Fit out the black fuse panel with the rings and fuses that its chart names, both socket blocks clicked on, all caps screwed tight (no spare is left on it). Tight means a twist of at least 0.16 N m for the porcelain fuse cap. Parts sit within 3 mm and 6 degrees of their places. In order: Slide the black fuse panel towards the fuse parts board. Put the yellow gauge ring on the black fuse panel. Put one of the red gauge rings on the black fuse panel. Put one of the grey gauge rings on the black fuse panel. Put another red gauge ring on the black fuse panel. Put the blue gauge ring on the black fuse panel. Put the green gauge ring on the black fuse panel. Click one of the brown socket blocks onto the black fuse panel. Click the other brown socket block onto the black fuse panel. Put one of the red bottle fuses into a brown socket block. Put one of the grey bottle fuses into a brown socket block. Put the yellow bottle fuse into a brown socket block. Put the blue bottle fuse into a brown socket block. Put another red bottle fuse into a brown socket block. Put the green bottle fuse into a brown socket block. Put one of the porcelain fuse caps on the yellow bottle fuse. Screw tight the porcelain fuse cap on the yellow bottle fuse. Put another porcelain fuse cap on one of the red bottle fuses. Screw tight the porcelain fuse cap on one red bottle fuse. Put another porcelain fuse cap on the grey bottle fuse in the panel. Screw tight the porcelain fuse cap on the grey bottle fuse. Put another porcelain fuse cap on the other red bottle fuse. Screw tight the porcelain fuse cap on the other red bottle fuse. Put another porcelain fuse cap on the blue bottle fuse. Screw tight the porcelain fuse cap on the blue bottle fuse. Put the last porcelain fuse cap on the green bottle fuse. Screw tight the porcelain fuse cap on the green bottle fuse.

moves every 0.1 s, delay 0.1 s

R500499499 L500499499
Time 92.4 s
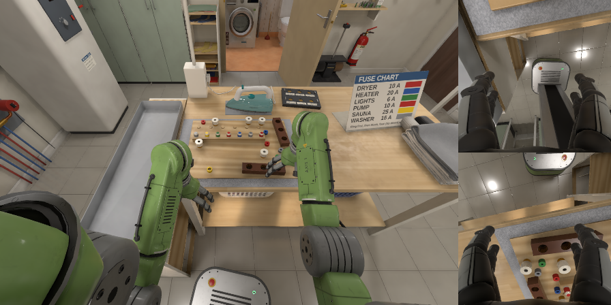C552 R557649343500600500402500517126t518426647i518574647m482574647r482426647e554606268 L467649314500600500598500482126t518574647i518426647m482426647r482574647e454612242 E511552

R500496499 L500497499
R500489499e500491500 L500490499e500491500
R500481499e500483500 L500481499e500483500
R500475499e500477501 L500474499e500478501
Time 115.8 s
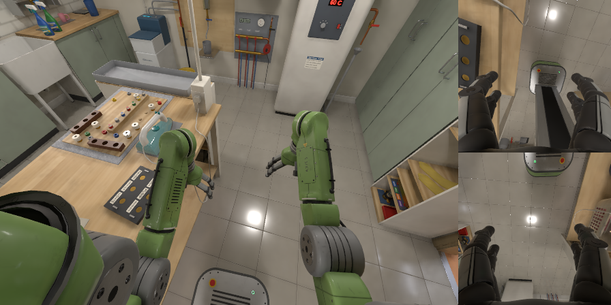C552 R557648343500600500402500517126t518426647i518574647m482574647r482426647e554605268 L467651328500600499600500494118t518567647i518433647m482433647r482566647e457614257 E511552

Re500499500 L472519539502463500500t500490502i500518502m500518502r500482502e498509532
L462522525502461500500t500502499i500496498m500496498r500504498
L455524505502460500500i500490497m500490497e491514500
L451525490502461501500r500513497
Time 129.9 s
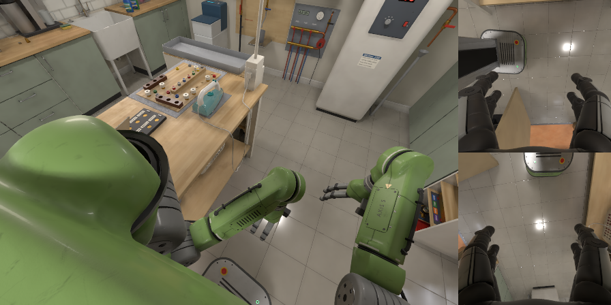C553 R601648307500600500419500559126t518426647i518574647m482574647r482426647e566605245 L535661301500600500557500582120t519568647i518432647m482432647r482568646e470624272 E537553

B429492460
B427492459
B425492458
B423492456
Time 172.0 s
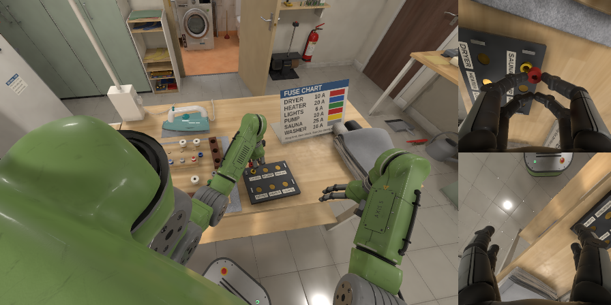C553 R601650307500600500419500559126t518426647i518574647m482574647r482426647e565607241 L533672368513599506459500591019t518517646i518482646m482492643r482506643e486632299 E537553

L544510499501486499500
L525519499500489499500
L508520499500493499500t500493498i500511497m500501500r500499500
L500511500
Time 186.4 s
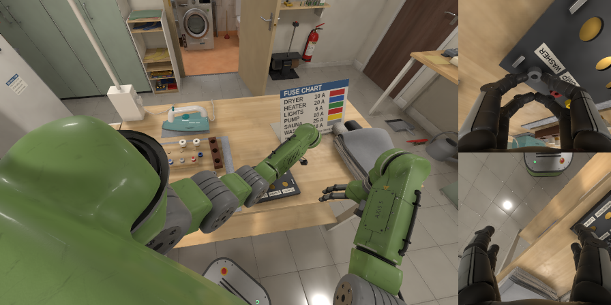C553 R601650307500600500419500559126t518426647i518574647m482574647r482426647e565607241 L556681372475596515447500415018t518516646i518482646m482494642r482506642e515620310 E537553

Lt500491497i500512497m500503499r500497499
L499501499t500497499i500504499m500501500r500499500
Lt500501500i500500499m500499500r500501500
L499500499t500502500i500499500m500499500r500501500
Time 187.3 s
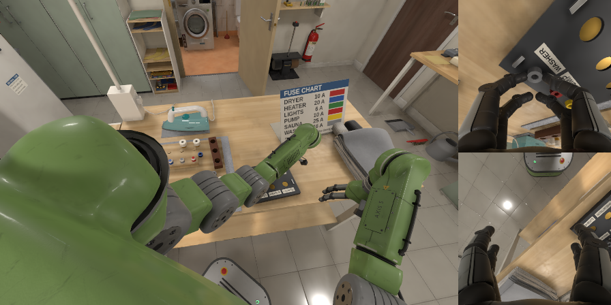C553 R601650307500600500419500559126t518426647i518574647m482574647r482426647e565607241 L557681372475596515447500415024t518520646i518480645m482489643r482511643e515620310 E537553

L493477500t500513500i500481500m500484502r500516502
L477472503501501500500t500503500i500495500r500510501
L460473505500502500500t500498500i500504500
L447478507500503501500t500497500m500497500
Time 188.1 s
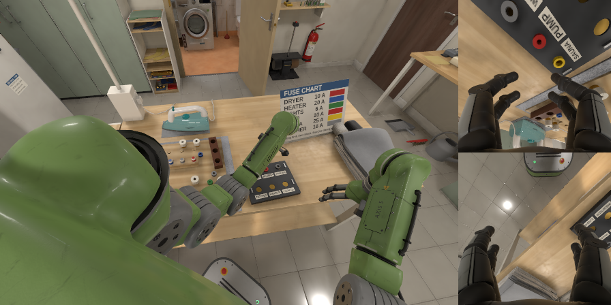C553 R601650307500600500419500559126t518426647i518574647m482574647r482426647e565607241 L531667375477596518443501418052t518534646i518466646m482467646r482533646e499629307 E537553

L440497508499503501500
L440498508500504501500
Re501501501 L441499508500504502500e475504493
L441499508500503502500
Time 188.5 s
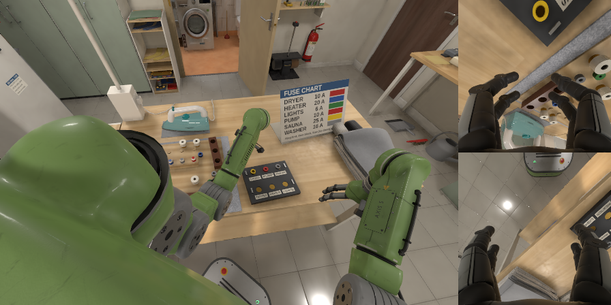C553 R601650307500600500419500559126t518426647i518574647m482574647r482426647e565607241 L507666379478596518438501421052t518534646i518466646m482467646r482533646e487633303 E537553

L441500508500503501500
L441500508501504501500
L442499508501504501500
L442499508500503501500
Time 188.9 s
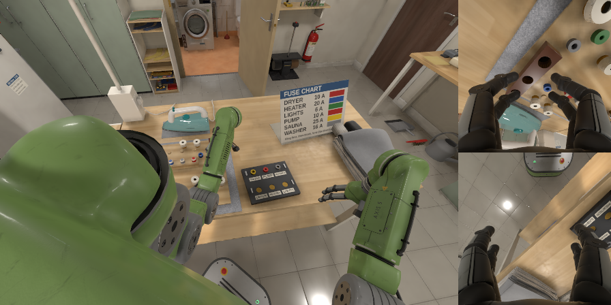C553 R601651307500600500419500559126t518426647i518574647m482574647r482426647e565608241 L483667382478596519434500425052t518534646i518466646m482467646r482533646e478636301 E537553

L442499508500503500500
L442499507500504500500
L442499507501504501500
L442499507501504501500
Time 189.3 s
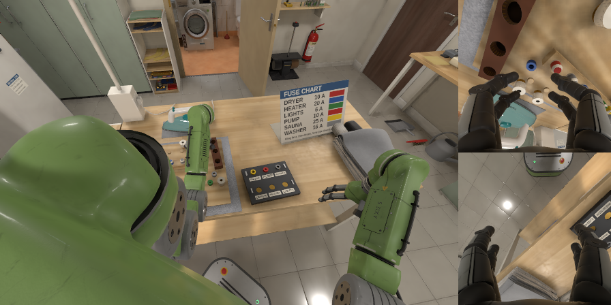C553 R601651307500600500419500559126t518426647i518574647m482574647r482426647e565608241 L459667386480596520430500428052t518534646i518466646m482467646r482533646e470636301 E537553

L442499507500503501500
L442498507500503501500
L442498507501504501500
L442499506501504500500
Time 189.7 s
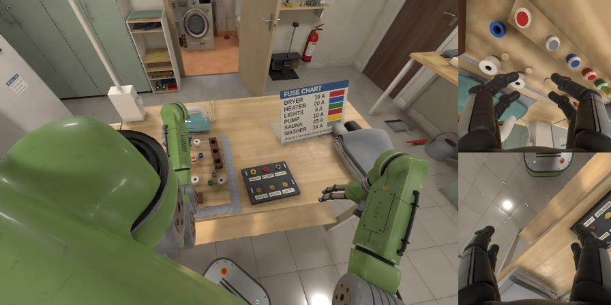C553 R601651307500600500419500559126t518426647i518574647m482574647r482426647e565608241 L435667389480596521427500432052t518534646i518466646m482467646r482533646e462635305 E537553

L442499506500503500500
L443499506500503501500
L443500507501503501500
L442501507501503501500
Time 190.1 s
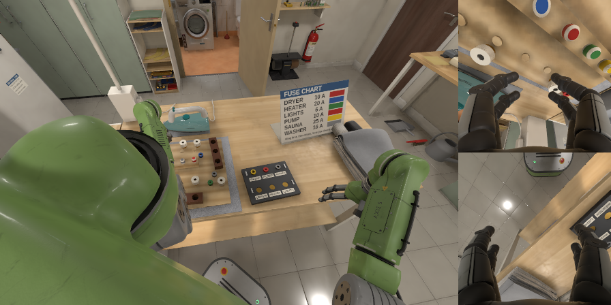C553 R601651307500600500419500559126t518426647i518574647m482574647r482426647e566608241 L412668392482596522423500436052t518534646i518466646m482466646r482533646e452631310 E537553

L443502508501503501500
L443504508501503501500
L445506508501503500500
L456510506501503500500
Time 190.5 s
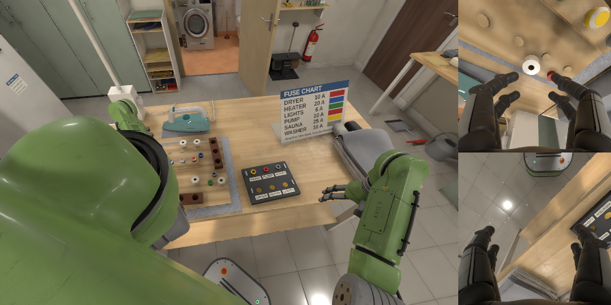C553 R601651307500600500419500559126t518426647i518574647m482574647r482426647e566608241 L388669395482596523420500440052t518534646i518466646m482466646r482533646e440623317 E537553

L470512505
L486509502
hold
L501499499
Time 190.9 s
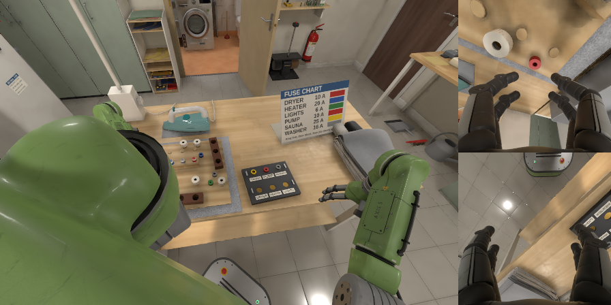C553 R602651307500600500419500559126t518426647i518574647m482574647r482426647e566608241 L374674397483596524419501442052t518534646i518466646m482466646r482533646e431616321 E537553

hold
hold
hold
hold
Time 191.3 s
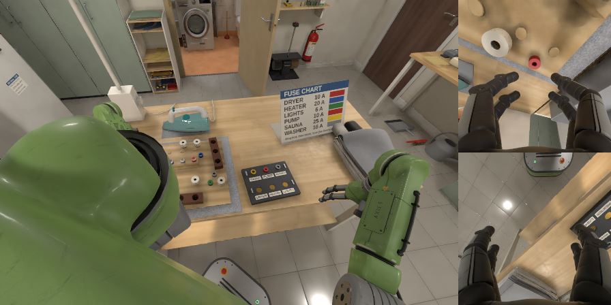C553 R601651307500600500419500559126t518426647i518574647m482574647r482426647e566608241 L374674398483595524419500442052t518534646i518466646m482466646r482533646e431616321 E537553

L501499498
L502499498
L502498498
hold
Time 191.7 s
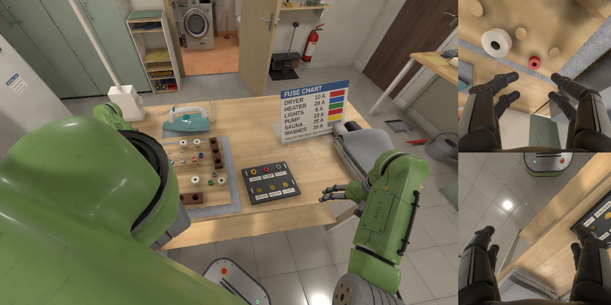C553 R601651307500600500419500559126t518426647i518574647m482574647r482426647e566608241 L374674397483595524419500442052t518534646i518466646m482466646r482533646e431617320 E537553

hold
hold
L500512498t500495500i500505500m500505500r500495500
L501524498t500489500i500511500m500510500r500489500
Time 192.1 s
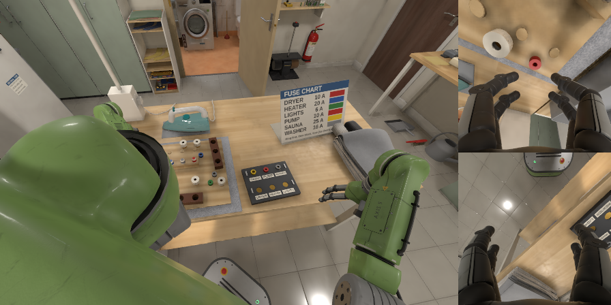C553 R601651307500600500419500559126t518426647i518574647m482574647r482426647e566608241 L374674398483595525419500442051t518533646i518466646m482467646r482533646e431617320 E537553

L501525498t500488500i500512500m500511500r500488500
L500515499500501501500t500488500i500512500m500511500r500488500
L501507498t500495500i500510500m500510500r500495500
L501501498500500500500t500495500i500505500m500504500r500495500
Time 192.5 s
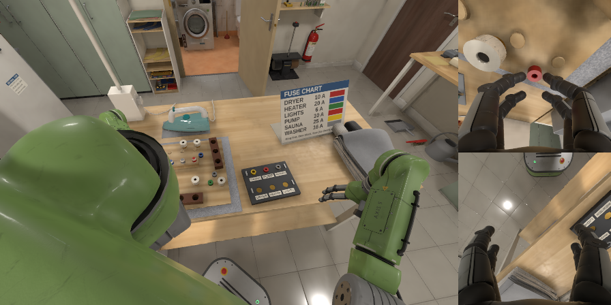C553 R601651307500600500419500559126t518426647i518574647m482574647r482426647e566608241 L374683397483595524418500442023t518519646i518480646m482479646r482520647e431617320 E537553

Lt501500500i500499500m500504500
L500499498t500496499i500505498m500503499r500495498
Lt500492497i500513496m500509497r500490496
L500497499t500489495i500518493m500513494r500486494
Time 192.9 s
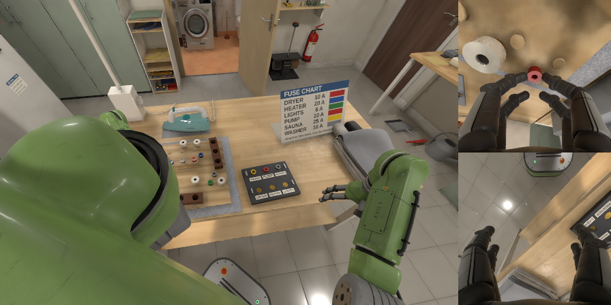C553 R601651307500600500419500559126t518426647i518574647m482574647r482426647e566608241 L374683397483596524419500442020t518518646i518482646m482485646r482515645e431617321 E537553

L501488499i500516494
L503476498t500488496i500517494m500507498r500493498
L512465494500498500500
L524462489500497500500
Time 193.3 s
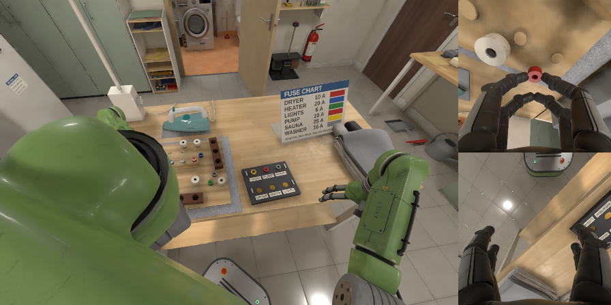C553 R601651306500600500419500559126t518426647i518574647m482574647r482426647e566608241 L375677397483595524419500442018t519517646i518483646m482493642r482506642e432617320 E537553

L538472485500497500500
L548486482500497500500t500490497i500515495m500503499r500497499
L553496480499497500500t500491496i500513495m500501499r500499499
L554499480499497499500t500492497i500512496m500499500r500501500
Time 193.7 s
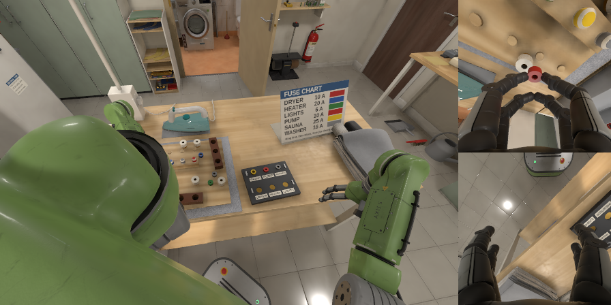C553 R601651307500600500419500559126t518426647i518574647m482574647r482426647e566608241 L391668392481595524422500438018t518517647i518483647m482493643r482506643e441625314 E537553

L554500479499497499500t500493498i500510497m500498501r500502501
L554500479499496499500
L554500479500496499500t500492497i500511496r500500501
L554500480500496499500t500493497i501510496
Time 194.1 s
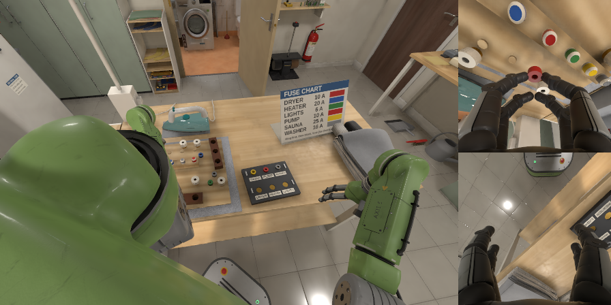C553 R601651307500600500419500559126t518426647i518574647m482574647r482426647e566608241 L412667384480595523425500434019t518517647i518483647m482491644r482508644e453634304 E537553

L554500479499496500500t500494498i501509497m500498500r500502500
L554500479499496500500t500495498i501508497r500503500
L554500479499497499500i501507498m500498501
L554500480499497499500t500493498i501509497m500501500r500499500
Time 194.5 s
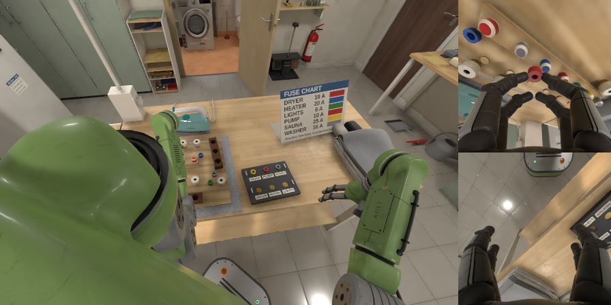C553 R601651307500600500419500559126t518426647i518574647m482574647r482426647e565608241 L434667376478595522428500430019t518517647i518482647m482490644r482510644e463638295 E537553

L554500480500496499500t500491496i501513495m500504498r500495498
L554500480500496499500t500490497i501514495m500506498r500494498
L554500479499496499500i501514495m500503498r500496498
L554500479499496500500t500491497i501513496m500501500r500499500
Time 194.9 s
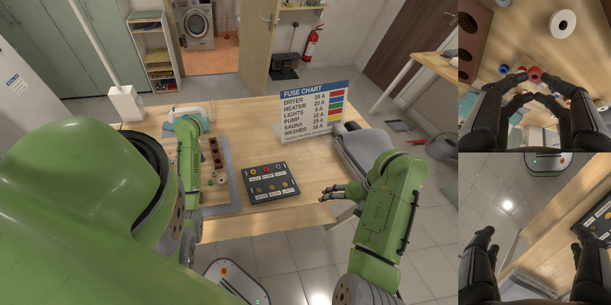C553 R601651307500600500419500559126t518426647i518574647m482574647r482426647e565608241 L456667369478595521432500427018t518517647i518483646m482493643r482506643e469640286 E537553

L553500479500496500500t500492497i501512496m500499500r500501500
L554500480500496499500t500494498i501510497m500498501r500502501
L554500480499497499500i501509497m500497501r500503501
L554500479499497499500t500495498i501508497r500503501
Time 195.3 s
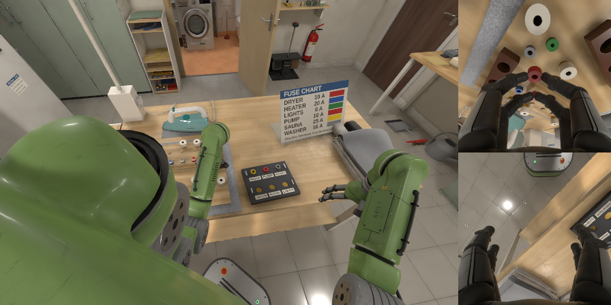C553 R601651307500600500419500559126t518426647i518574647m482574647r482426647e565608241 L478667361476595519436500423019t518517647i518482647m482491643r482508643e472640282 E537553

L554500479500496499500i501508498m500498501
L553500480500496499500i501508498
L553500480499497499500t500493498i501510497m500501500r500499500
L553500479499497499500t500493497i501511496m500503499r500497499
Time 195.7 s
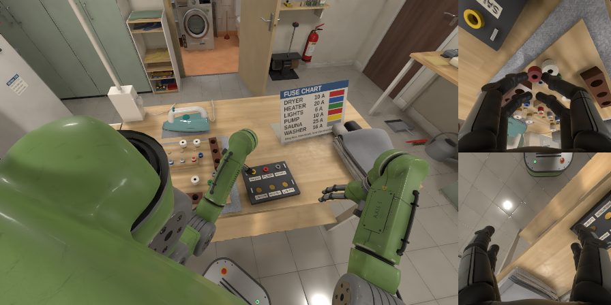C553 R601651307500600500419500559126t518426647i518574647m482574647r482426647e565608241 L500667353476595518440500420019t518517647i518482647m482489644r482510644e476639282 E537553

L553500479500497499500i501511496
L552502480500497499500i501510496m500501499r500499499
L548511481499497499500i501510496r500501500
L542522484499497499500t500492497i501511496r500499500
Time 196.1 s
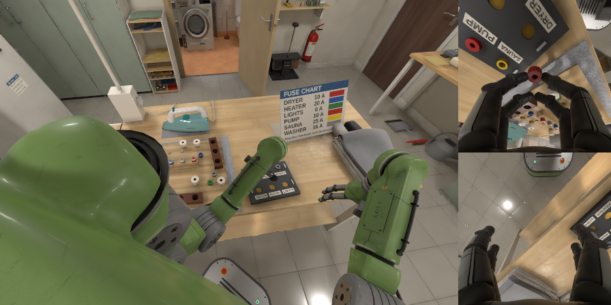C553 R601651307500600500419500559126t518426647i518574647m482574647r482426647e565608241 L521668346475595517444500417019t518517646i518483647m482492643r482508643e483634284 E537553

L528529489500497499500t500491497i501513495m500503499r500497499
L513528494t500489496i501515494m500505498r500495498
L503518497i501515494
L500506499500500499500t500490496i501514495m500503499r500498499
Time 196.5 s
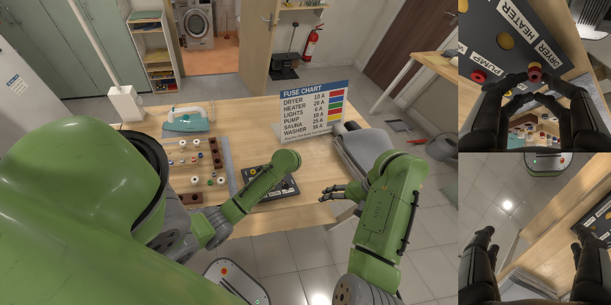C553 R601651307500600500419500559126t518426647i518574647m482574647r482426647e565608241 L531680342474595516447500415018t518517646i518483646m482493643r482506643e488638285 E537553

L499500499t500491497i501513496m500501500
Li501513496r500499500
Li502513496m500501500
Lt500492497i502512496r500499500
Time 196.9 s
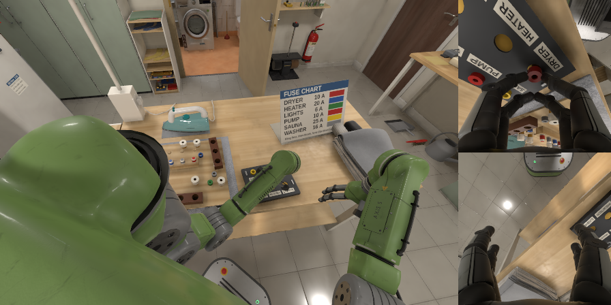C553 R601651307500600500419500559126t518426647i518574647m482574647r482426647e565608241 L531680342475595516447500415018t518517646i518483647m482492643r482507643e488639285 E537553

Lt500493497i502511496m500499500r500501500
L499499500t500493498i502510497
L499499500t500494498i502509497m500498501r500502501
Li502510496m500499500r500501500
